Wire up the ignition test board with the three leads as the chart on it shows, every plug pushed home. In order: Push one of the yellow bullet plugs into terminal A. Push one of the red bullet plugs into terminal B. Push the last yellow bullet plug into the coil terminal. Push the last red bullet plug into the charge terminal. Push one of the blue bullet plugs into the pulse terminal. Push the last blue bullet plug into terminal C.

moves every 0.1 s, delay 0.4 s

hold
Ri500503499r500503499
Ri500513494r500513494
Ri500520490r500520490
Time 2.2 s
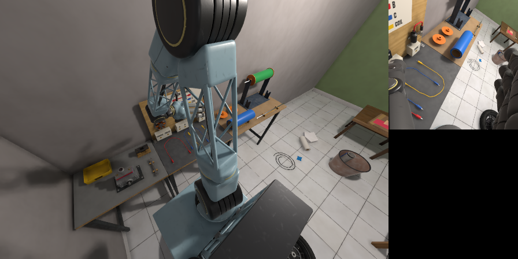C549 R497634408561546565579465449152t500408676i530590678m500590678r470590678e501507315

Ri500528482r500528482
Ri500522485r500522485
Ri500515489r500515489
Ri500508494r500508494
hold
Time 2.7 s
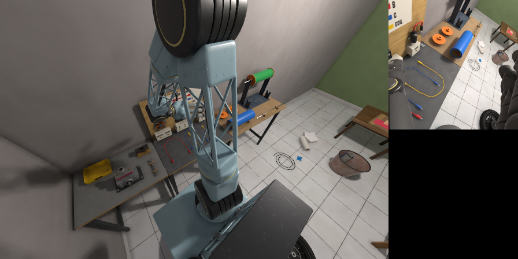C549 R497634408561546565579465449152t500408676i530605672m500590678r470605672e501507315

hold
R500499500t500504500m500497500
R500498500t500507500m500493500
Rt500510500m500490500
Rt500511500m500489500
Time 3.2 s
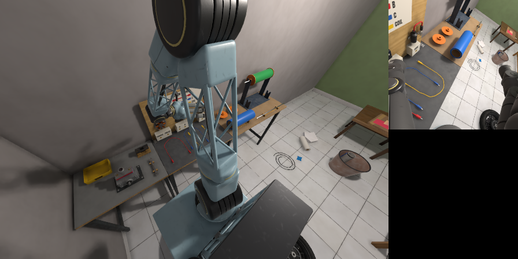C549 R497634408561546565579465449152t500407676i530624657m500590678r470624657e501507315

Rt500510499m500490499
Rt500508499m500490499
Rt500506499m500490499
Rt500506500m500489500
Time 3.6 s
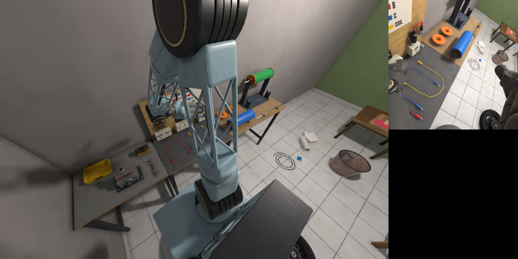C549 R497633408561546565579465449143t500416676i530623658m500581679r470623658e501507315

Rt500507500m500489500 B500500494
Rt500508500m500488500 B500500480
R501500500t500508500m500488500 B500500462
R502500501t500509500m500488500 B500500448
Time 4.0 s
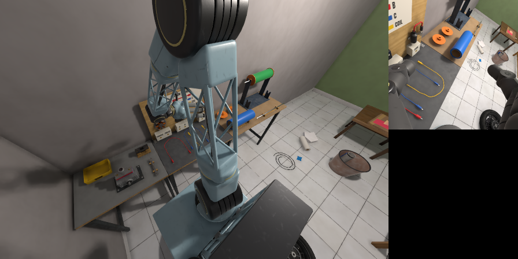C549 R497633408561546565579465449122t500424676i530623658m500570678r470623658e501507315

R502500501t500509500m500488498 B500500441
Rt500509500m500488492 B500500440
Rt500509500m500488487 B500500446
Rt500509500m500489485 B500500459
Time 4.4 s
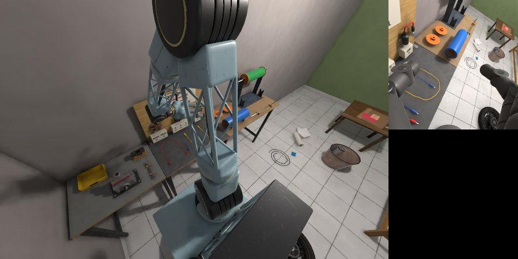C549 R497633408561545565579465449099t500433676i530623658m500555678r470623658e501507314

Rt500509500m500490490 B500500477
Rt500510497m500490495
R498500499t500511492m500490498
Rt500512487m500494499
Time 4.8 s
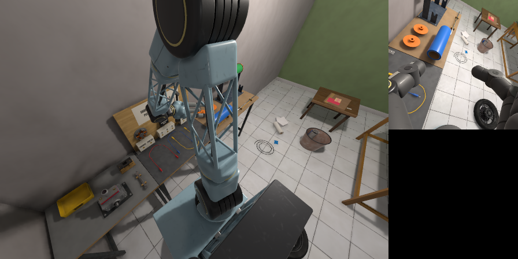C549 R497633408561546565579465449073t500442676i530623658m500539668r470623658e501507314

Rt500511484m500494499
Rt500510488
Rt500509493
Rt500507498m500499500
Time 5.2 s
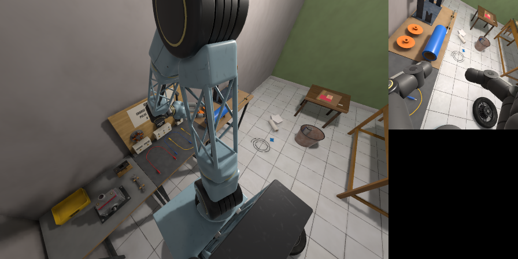C549 R497633408561546565579465450049t500455672i530623658m500527660r470623658e501507315

Rt500506500
Rt500505501
Rt500502501m500499500
Rt500504499i500499501m500494498r500499501
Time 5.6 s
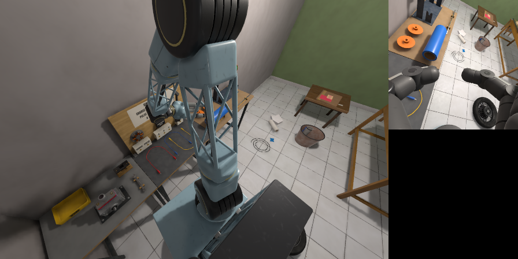C549 R497633408561546565579465449033t500466657i530623658m500523660r470623658e501507315

Rt500502500i500501499m500500501r500501499
R500501500500500501500t500502499m500497499
R500503500500501502500t500502501i500502498m500503501r500502498
R500505500500502502500
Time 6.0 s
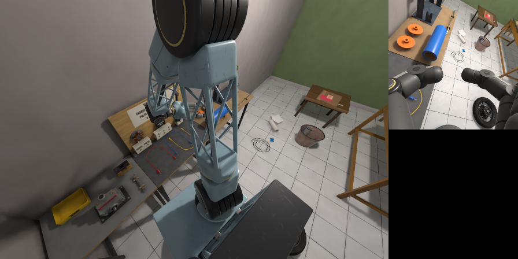C549 R497633408561546565579465449027t500472658i530623658m500523660r470623658e501507315

R499506500500502503500
R499508501500503504500i500503497r500503497e501502508
R499509500501504505500e502503510
R499511501501504505500e502503511
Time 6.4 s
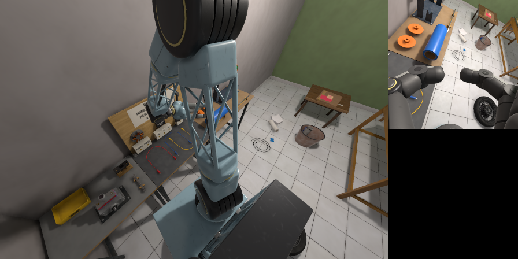C549 R497634408561547564579467449023t500475658i530623659m500521660r470623659e501507315

R498512500500504506500e502503510
R498513499500505507500e502503511
R498515500501506508500e503504513
R498516500501507508500e503505514
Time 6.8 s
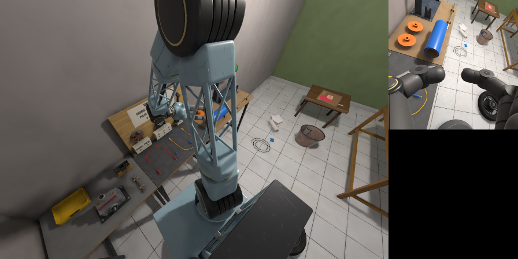C549 R496638407561549562578472445024t500476658i530622659m500522660r470622659e501508318

R497517499500507509500e505505515
R497518499500508510500e506505515
R497518499501509510500e507506516
R496519499501510511500e508506517
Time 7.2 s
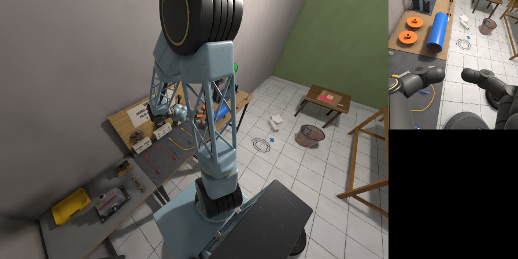C549 R495643407561555557576480438024t500476658i530622659m500522660r470622659e502510323

R495519498500510511500e509506517
R495520498500510512500e511506518
R495520498500511512500e513507518
R494519498501512513500e514508518
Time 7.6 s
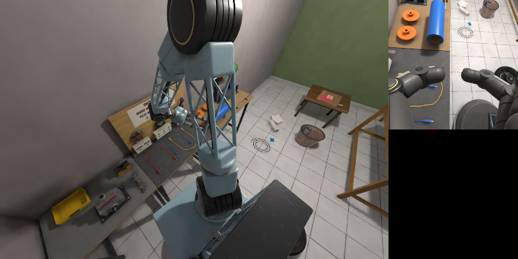C549 R494651407559563551570491429024t500476658i530622659m500522660r470622659e504512330

R493518497501513513500e515508518
R492517497500514513500e517508518
R492517498500514513500e519509518
R491516499500514513500e520509516
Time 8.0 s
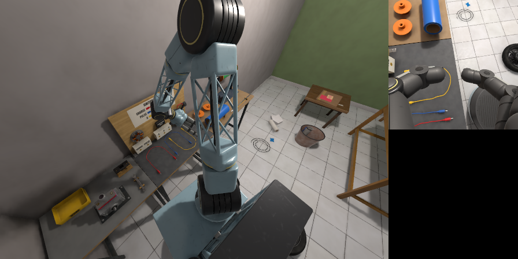C549 R492659406556571543560501420024t500476658i530622659m500522660r470622659e508515338

R491514498500515513500e521509515
R490512498500515514500e523509515
R490510499500515514500e524509514
R490509499500516513500e524510513
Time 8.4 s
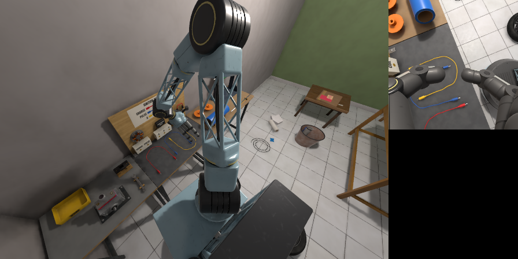C549 R488667404549581532539513409024t500476658i530622659m500522660r470622659e514519345

R489507500499516513500e525510512
R488505500499516513500e526510511
R489503502500516513500e526510510
R490502502499515512500e526510509
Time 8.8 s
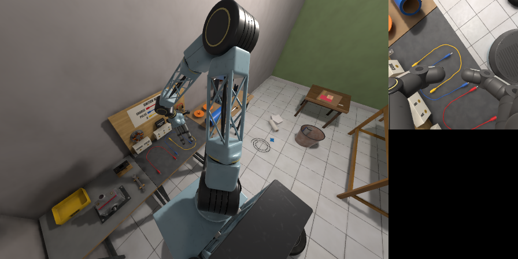C549 R483672403538589523515518403024t500476658i530622659m500522660r470622659e523523352

R490500503499515512500e526510507
R490498503499515511500e525510506
R491497504499514511500e525509505
R491496504499514510500e524509504
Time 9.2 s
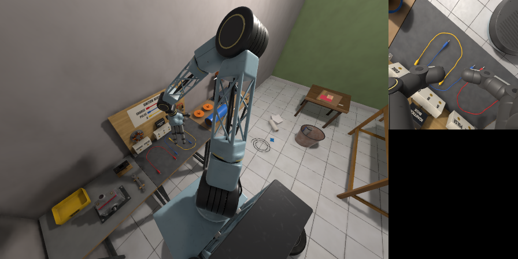C549 R479674403528595515492518402024t500476658i530622659m500522660r470622659e533527357

R492495505499513510500e523509503
R492494505499512509500e522508502
R494493505499511509500e521508501
R495493505499511508500e520507500
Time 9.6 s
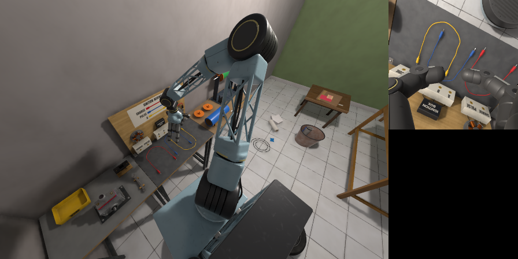C549 R474674405513599509466513407024t500476658i530622659m500522660r470622659e543531359

R495493504499510507500e518507500
R495493504499509507500e516506500
R496493504499508506500e514505499
R497494504499506505500e512505500
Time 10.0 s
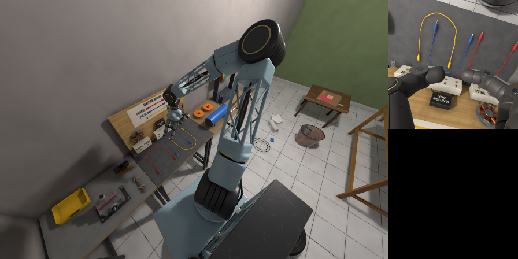C549 R470671407502600506448506415024t500476658i530622659m500522660r470622659e552534360

R498495503499505504500e510505500
R498496503499504503500e508503500
R499497502500503502500e506502499
R499498501500502502500
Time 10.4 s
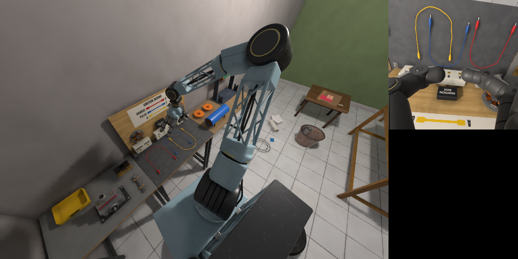C549 R468668408494600505438500422024t500476658i530622659m500522660r470622659e558536360

R500499500500501501500
hold
hold
R499500500
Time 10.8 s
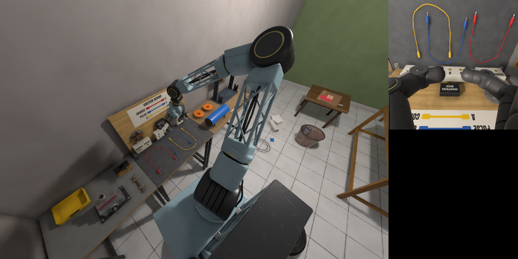C549 R468666409491599504434497425024t500476658i530622659m500522660r470622659e562538360

R500501500
R500506500e500506500
R500512500e500512500
R500518500e500518500
R500522500e499521501
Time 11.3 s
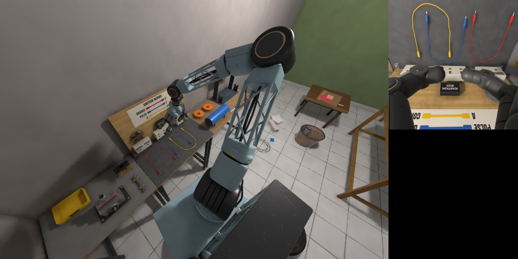C549 R467666409490599505433497426024t500476658i530622659m500522660r470622659e562538360

R500526500e499523502
R500526500e499523502
R500523500e500522501
R500519500e500521499
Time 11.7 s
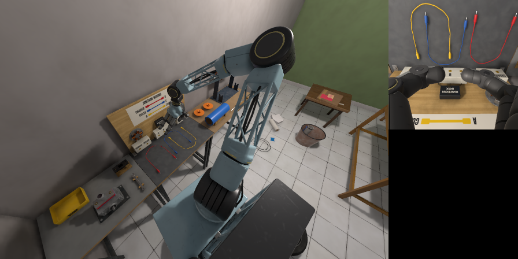C549 R467667409490599504433497426024t500476658i530622659m500522660r470622659e562537360

R500521500e500521500
R500521500e500521500
R500522500e500521500
R500519500e500521499
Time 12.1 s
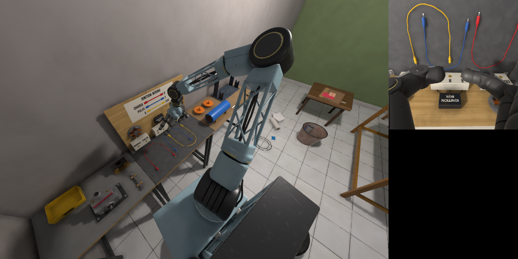C549 R467668409490599504433497426024t500476658i530622659m500522660r470622659e562538361

R500520499e500521499
R500520500e500521499
R500522500e500522500
R500522500e500522500
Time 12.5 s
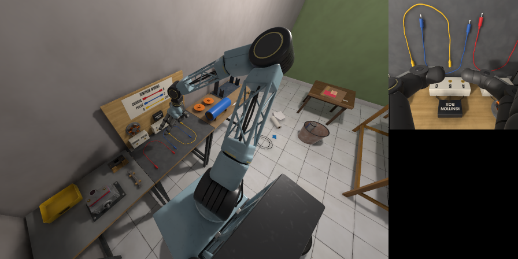C549 R467668409490599504433497426024t500476658i530622659m500522660r470622659e562538361

R500523500e500522501
R500521500e500521500
R500520500e500521500
R500517500e501520498
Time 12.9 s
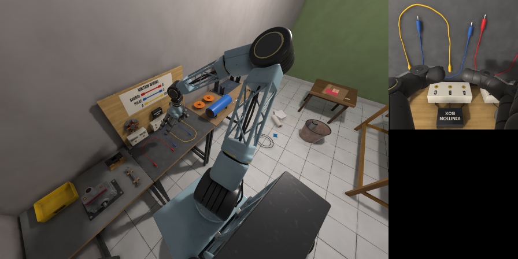C549 R467668409490599504433497426024t500476658i530622659m500522660r470622659e562537361

R500512500e502517497
Re501509497
R500501500
hold
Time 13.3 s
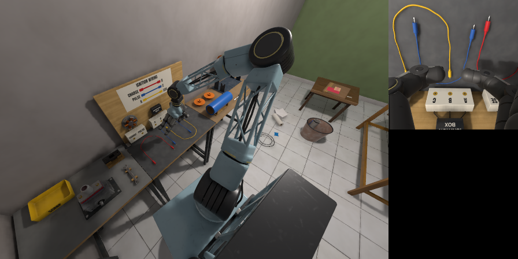C549 R467668409490599504433497426024t500476658i530622659m500522660r470622659e562539361

hold
hold
R493508505501500500500
R486516512502500501500
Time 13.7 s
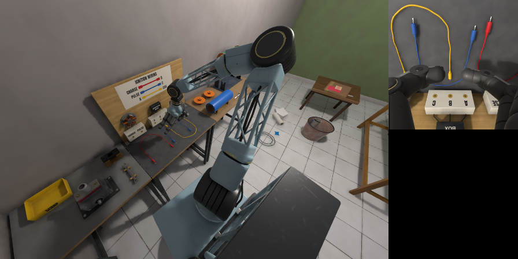C549 R467666410490599505433497426024t500476658i530622659m500522660r470622659e562538360

R477525521503499501500
R472531526504499502500e476522532
R468534529505499502500e473525534
R468535530505499502500e471526532
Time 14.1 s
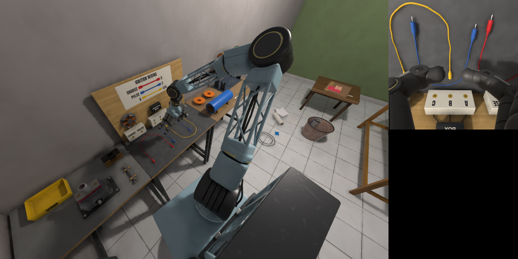C549 R465668411490599505433497426024t500476658i530622659m500522660r470622659e561538361

R468534529505499502500e470526529
R469533528505499502500e471525526
R475527523505499502500e476520520
R482519516e483514513
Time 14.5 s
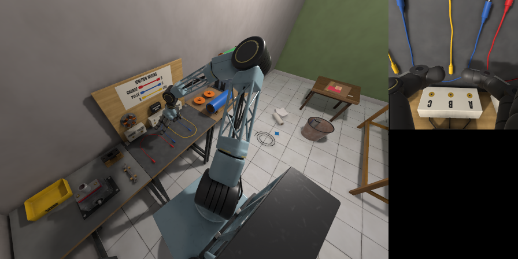C549 R454681422487599510434499425024t500476658i530622659m500522660r470622659e552547373

R491509508503500501500e491507506
Re497501501
hold
hold
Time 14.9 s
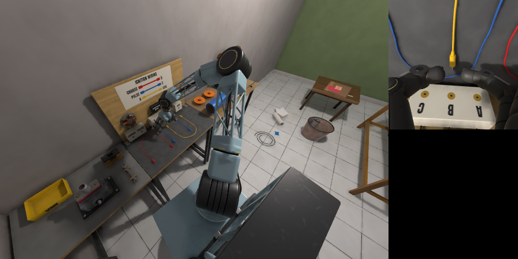C549 R442693432485598515435502424024t500476658i530622659m500522660r470622659e540558384

R501511500500498500500
R502522499500496500500
R502528499
R501524499500498500500
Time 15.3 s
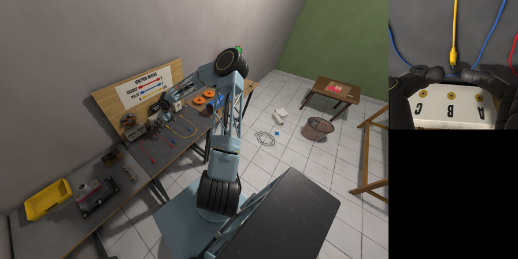C549 R441695434485597517435503424024t500476658i530622659m500522660r470622659e538559386

R500519499
R500515500i500502498e499510506
hold
R500509499t500499500i500498502
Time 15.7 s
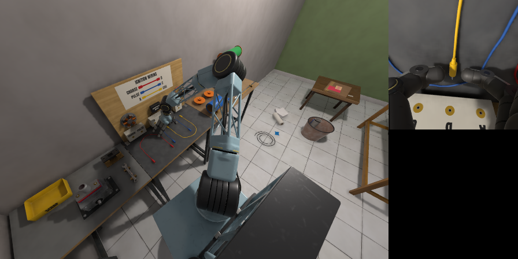C549 R441702433484597516438503422024t500476658i530622659m500522660r470622659e537563388

Rt500499501
R500508499
Rt500500501i500498501m500500501r500502498
Rt500503501m500496501
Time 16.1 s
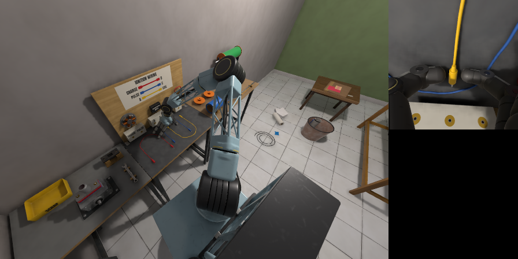C549 R441706434482598513439500421023t500476657i530626656m500522659r470622659e538568391

hold
Rt500503501i500499501
Rt500503501m500496501
hold
Rt500502501m500496501
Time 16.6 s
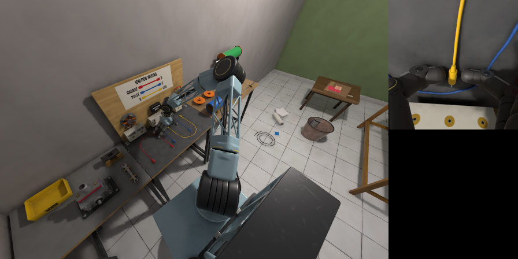C549 R441706434482598513439499421022t500476657i530626656m500522659r470622660e538568391

Rt500502501m500497501
Rt500503501m500496501
hold
Rt500503501m500501501
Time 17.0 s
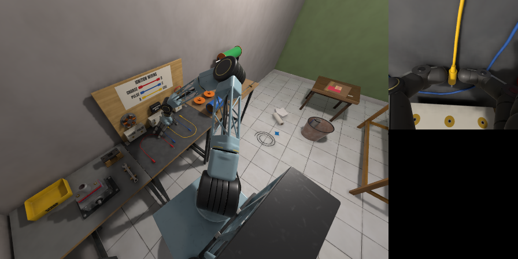C549 R441706434482598513439499421014t500479656i530626656m500517659r470621660e538568391

Rt500504498i500497503m500491495r500502498
Rt500511494i500494506m500481488r500498501
Rt500516490i500489509m500472481r500495504
Rt500515491i500490508m500474482r500493505
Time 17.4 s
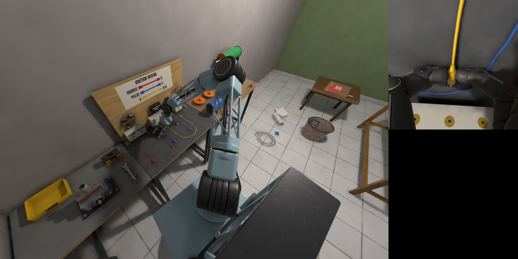C549 R441706434482598513439499421008t500482656i530626656m500513659r470621660e538568391

R500502499t500517491i500492507m500473482r500494504
R500498500r500495503
R500491500i500493506m500473482
R501485500t500517490i500493506
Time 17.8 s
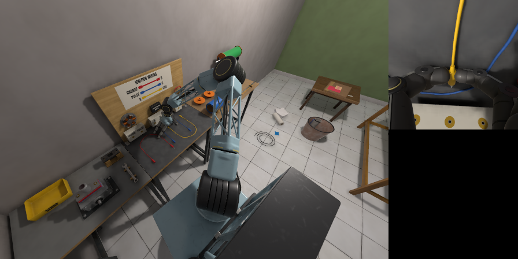C549 R441707434482598513439499421005t500483655i530627655m500511658r470616664e539569391

R500481500i500492506m500472481r500503498
R500480500t500514492i500492506m500476484r500503498
R500486500t500511494i500492506m500481488r500501499
Rt500508496i500492505m500486492
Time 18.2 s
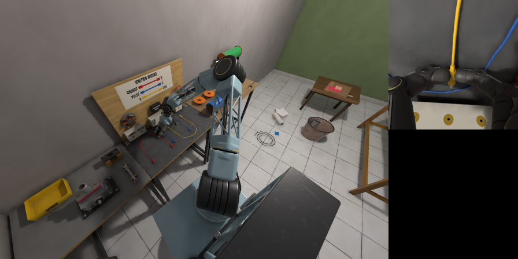C549 R441705433483598514439500421004t500484656i530623659m500511659r470606672e538567390

Rt500507497i500492505m500487493r500503498
Rt500507496i500492505r500506496
R500498499t500508496i500492505
R500492496497500501500i500492505r500507496
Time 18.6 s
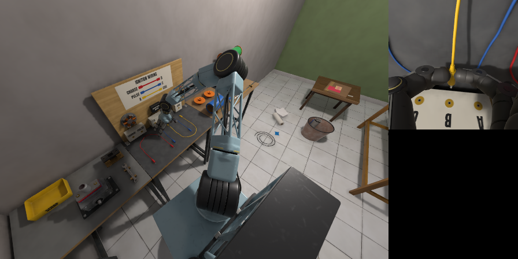C549 R441698433484597516439503421004t500484657i530613666m500511659r470603674e538561387

R499485492494501503500e519505499
R498485488488501507500t500509495i500496502m500486491e532519504
R495488486483501510500t500511494i500499500m500483489r500504497e540535510
R493494488479501513500t500513493m500480487e542549515
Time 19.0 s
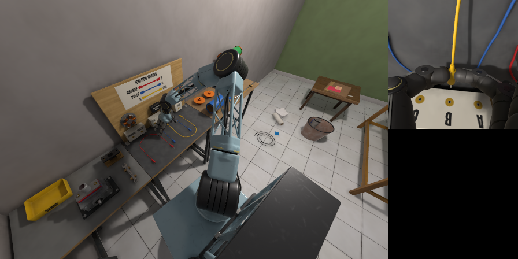C549 R441698433484597516439503421005t500483657i530604672m500511660r470601675e538561387

R491498489478501514500t500515490i500499500m500476483e535552515
R490502490478500515500t500517489i500497501m500473481e524548513
R488505491478500516500m500472480e515544512
R485506495478500516500t500519488m500471479e507544513
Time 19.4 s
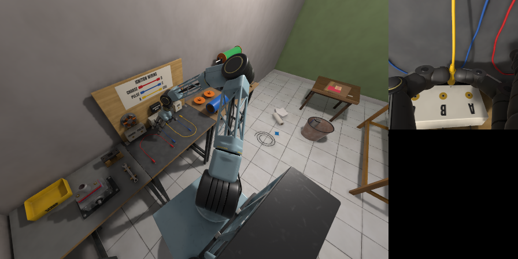C549 R440692429478597505438490422005t500483657i530598675m500511659r470606672e549567388

R484508499480500515500e499543514
R483510503485500512500e493536512
R485509505490500509500e492530510
R491506504494500505500t500518489i500499500m500472480e495520506
